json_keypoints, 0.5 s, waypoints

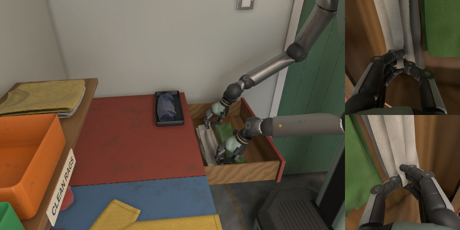R 534 -323 712, 49 -6 -87, 87 -9 49, 0, tips 0 -4 143, 23 3 145, 0 12 149, -23 3 145. L 536 -42 711, 46 -15 -88, -84 26 -48, 0, tips 0 3 143, 23 -3 145, 0 -13 149, -23 -3 145. Base. Camera 814 790 1511, -6 -84 -54, -100 9 -3
{"right": {"points": [475.4, -316.8, 816.8, 525.0, -322.6, 707.3, 542.4, -324.3, 717.0], "thumb": [0.0, -4.1, 143.1], "index": [23.0, 3.0, 145.4], "middle": [0.0, 11.9, 148.8], "ring": [-23.0, 2.9, 145.2]}, "left": {"points": [481.6, -23.7, 816.1, 528.1, -38.9, 706.1, 544.8, -44.2, 715.7], "thumb": [0.0, 2.9, 142.7], "index": [23.0, -3.5, 145.2], "middle": [0.0, -13.1, 149.1], "ring": [-23.0, -3.4, 145.5]}, "base": [0.0, 0.0, 0.000]}

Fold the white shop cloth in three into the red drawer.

{"right": {"points": [474.9, -316.8, 818.4, 520.6, -322.6, 706.8, 543.5, -324.8, 719.4], "thumb": [0.0, -15.5, 145.3], "index": [23.0, 9.9, 147.0], "middle": [0.0, 9.7, 146.0], "ring": [-23.0, 10.7, 146.8]}, "left": {"points": [481.0, -24.2, 818.8, 524.0, -38.2, 706.9, 545.8, -45.0, 719.1], "thumb": [0.0, 14.3, 145.4], "index": [23.0, -11.3, 146.7], "middle": [0.0, -10.8, 146.1], "ring": [-23.0, -11.3, 146.6]}, "base": [0.1, 0.1, 0.000]}
